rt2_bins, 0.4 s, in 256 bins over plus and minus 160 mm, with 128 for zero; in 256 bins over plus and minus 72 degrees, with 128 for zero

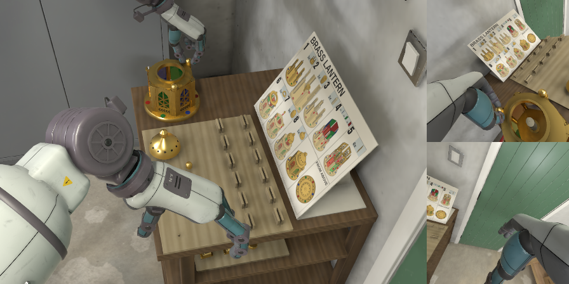R 491 -488 428, 0 -1 -100, 90 -44 0, 119, tips 21 -14 152, 30 130 154, 6 130 155. L 707 254 138, 0 0 -100, -89 46 0, 1, tips 22 -43 153, 25 -74 155, 9 -54 89. Base. Camera 382 -878 1109, 22 62 -75, 95 -32 2

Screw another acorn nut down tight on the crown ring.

0 128 128 128 128 128 128 0 128 128 128 128 128 128 128 128 128 128 128 128 128 128 91 254 128 128 128 128 128 128 128 128 124 128 128 128
